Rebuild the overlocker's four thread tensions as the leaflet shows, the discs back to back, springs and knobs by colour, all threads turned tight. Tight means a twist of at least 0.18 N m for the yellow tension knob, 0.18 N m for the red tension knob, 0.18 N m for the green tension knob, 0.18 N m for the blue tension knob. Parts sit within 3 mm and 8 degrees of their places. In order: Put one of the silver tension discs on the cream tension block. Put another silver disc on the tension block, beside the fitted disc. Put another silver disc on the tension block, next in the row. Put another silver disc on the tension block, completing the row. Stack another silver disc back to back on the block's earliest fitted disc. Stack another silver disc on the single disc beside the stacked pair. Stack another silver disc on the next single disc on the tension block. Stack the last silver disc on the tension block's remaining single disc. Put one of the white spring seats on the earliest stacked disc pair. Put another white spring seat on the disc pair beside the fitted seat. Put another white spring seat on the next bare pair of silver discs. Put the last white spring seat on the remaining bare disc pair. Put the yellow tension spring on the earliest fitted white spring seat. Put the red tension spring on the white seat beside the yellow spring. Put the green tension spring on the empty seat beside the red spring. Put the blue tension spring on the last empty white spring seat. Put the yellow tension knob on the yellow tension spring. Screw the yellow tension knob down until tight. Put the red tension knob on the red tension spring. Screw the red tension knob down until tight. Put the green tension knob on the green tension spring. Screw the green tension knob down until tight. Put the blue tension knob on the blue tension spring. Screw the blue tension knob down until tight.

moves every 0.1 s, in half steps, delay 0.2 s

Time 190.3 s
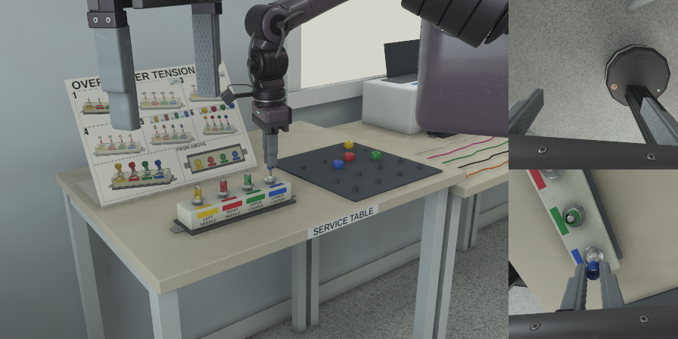C520 R504592513500600500472500596014e566494542 L480524358500600500544500590110e544448317

R502510501
R502510501
R502510499
R502510499
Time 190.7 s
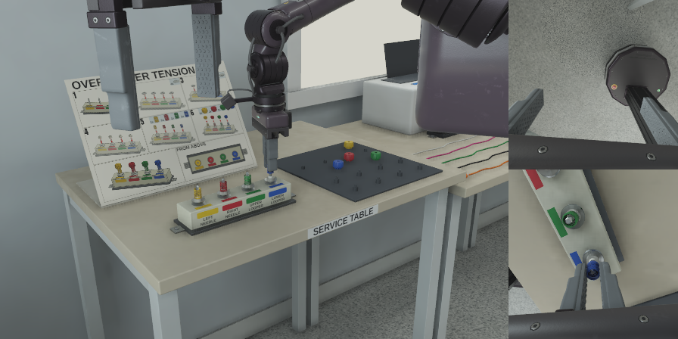C520 R504594513500600500472500596014e565495542 L480524358500600500544500590110e544448317

R502510499
hold
hold
hold
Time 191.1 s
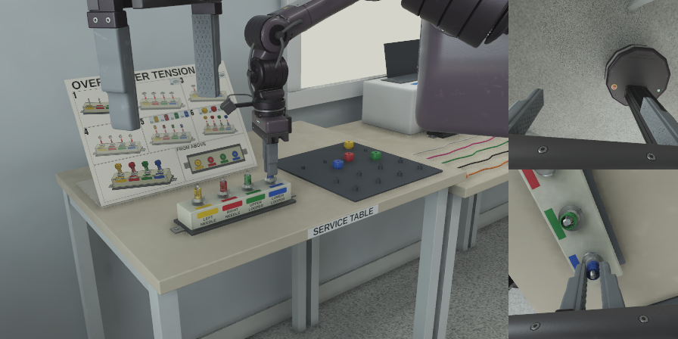C520 R504597513500600500472500596014e565496542 L480524358500600500544500590110e544448317

R502498501501500502525
hold
hold
R502500499
hold
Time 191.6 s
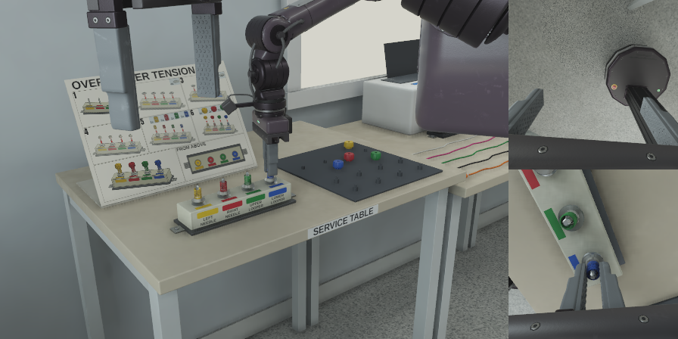C520 R504597513500600500472500596015e565497542 L480524358500600500544500590110e544448317

hold
R502490501
R504472501
R512462513
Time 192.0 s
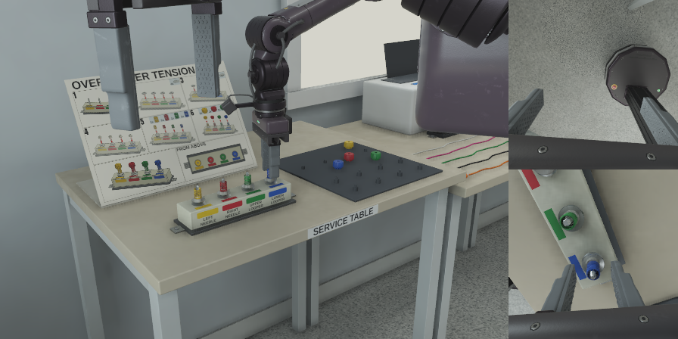C520 R504597513500600500472500596039e565497542 L480524358500600500544500590110e544448317

R528468538
R543482560e553488517
R555496578e561492517
R558506583
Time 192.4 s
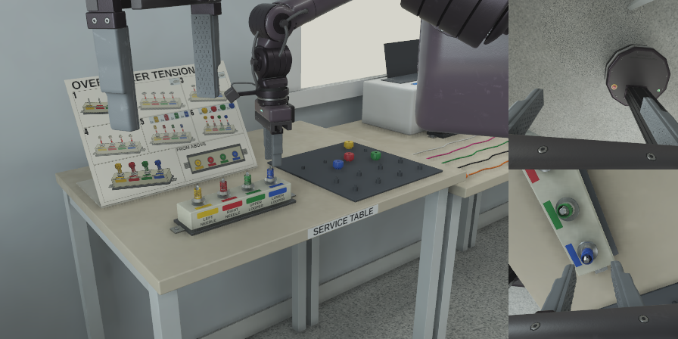C520 R507591517500600500472500596039e570494544 L480524358500600500544500590110e544448317

R559512585
R556512583
R558512581
R558512581
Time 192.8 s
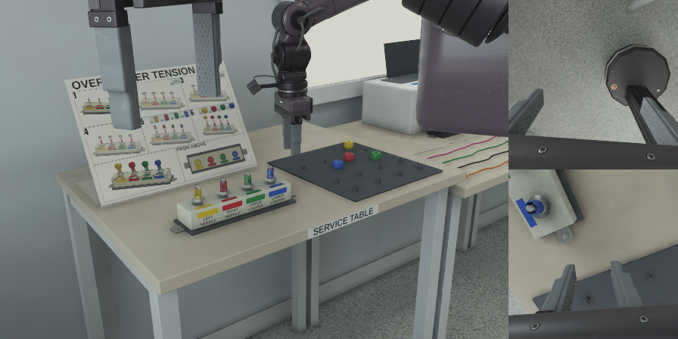C520 R519591535499600500472500596039e586494548 L480524358500600500544500590110e544448317

R556512581
R556512581e537502497
R558512581
R556512581
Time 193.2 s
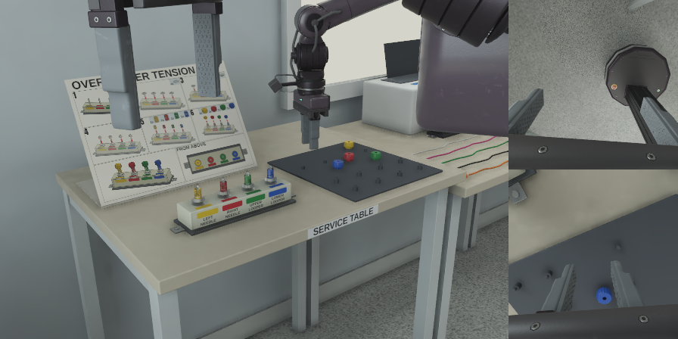C520 R531594553499600500472500596039e599496549 L480524358500600500544500590110e543448317

R557512579
R557512579
R556512581
R556512581
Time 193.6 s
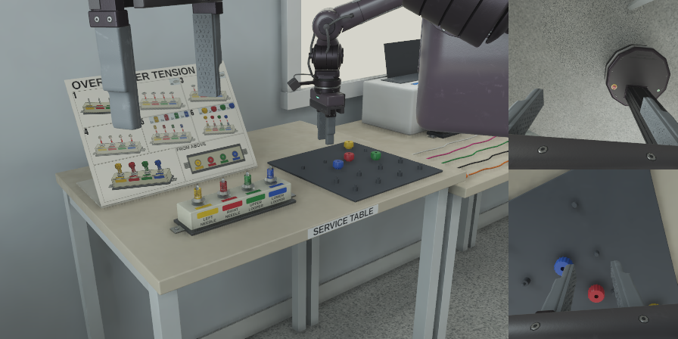C520 R543597572500600500472500596039e606497548 L480524358500600500544500590110e543448317

R555512580
R551512572
R543516560
R532518543
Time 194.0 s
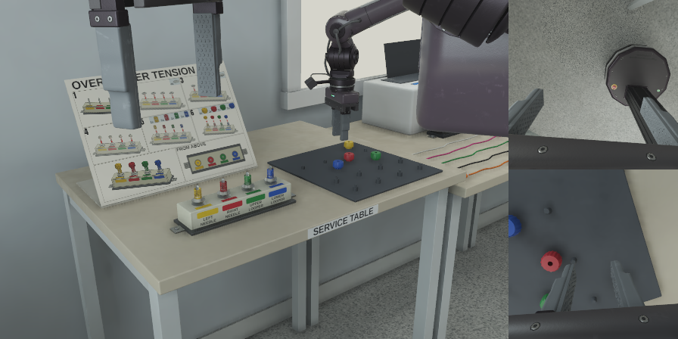C520 R555601590499600500472500596039e607499548 L480524358500600500544500590110e543448317

R518516524
R509512510
hold
hold
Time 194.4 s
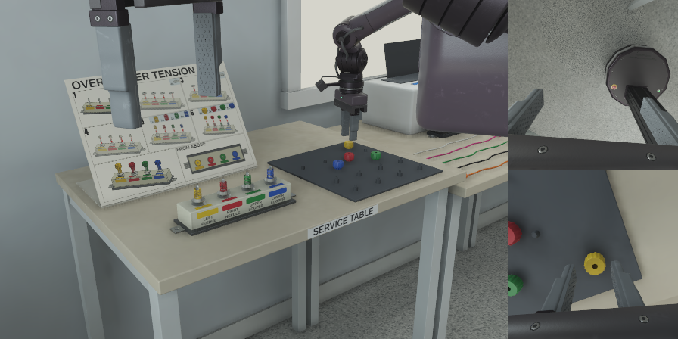C520 R562605601500600500472500596039e604501548 L480524359500600500544500590110e543448317

hold
R499498498
R499500498
R499508498
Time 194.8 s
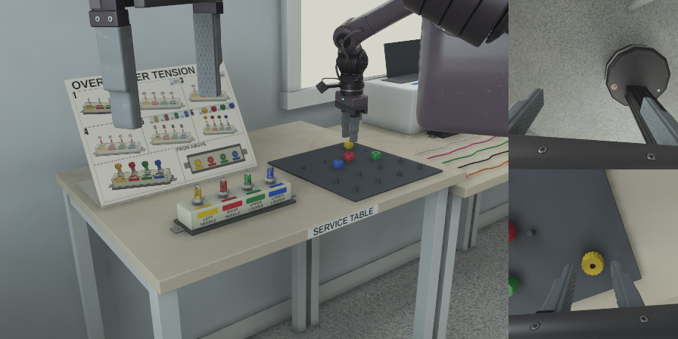C520 R563606601500600500472500596039e603501548 L480524358500600500544500590110e543448317

R499518496
R501518496
R501510498
R501504498
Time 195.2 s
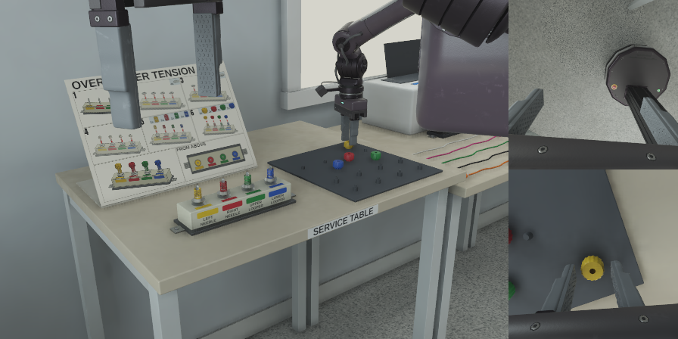C520 R563609601500600500472500596039e602502548 L480524358500600500544500590110e543448317

hold
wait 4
R499496496
hold
R501496496
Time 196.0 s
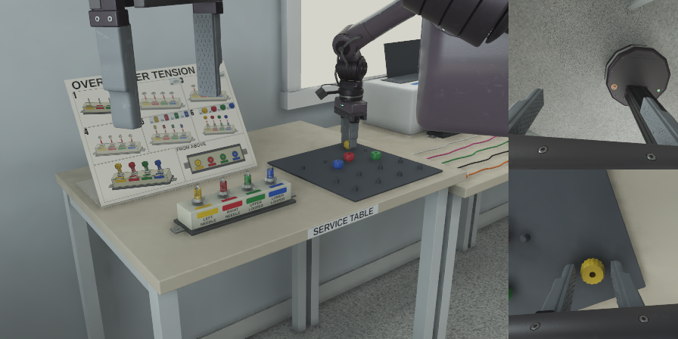C520 R563610601500600500472500596039e601503548 L480524358500600500544500590110e543448317

hold
hold
R501498498499500498461
hold
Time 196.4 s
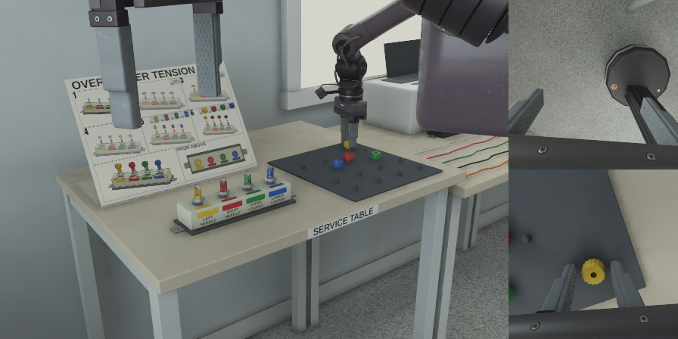C520 R562610601500600500472500596039e602502548 L480524358500600500544500590110e543448317

R501498498500500500500
hold
hold
hold
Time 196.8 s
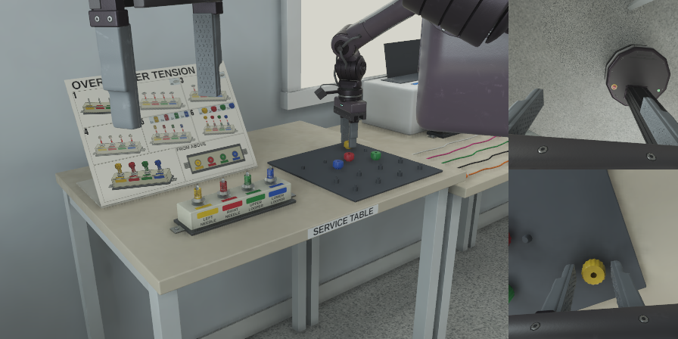C520 R562610601500600500472500596039e601503548 L480524358500600500544500590110e543448317

hold
hold
R499488498
R499470496
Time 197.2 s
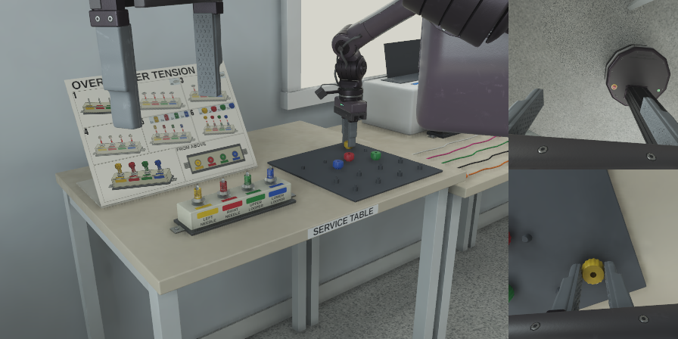C520 R562610601500600500472500596025e601503548 L480524358500600500544500590110e543448317

R491456484500482500500
R472452462500444500500
R454458443500416500500
R440468426500408500500
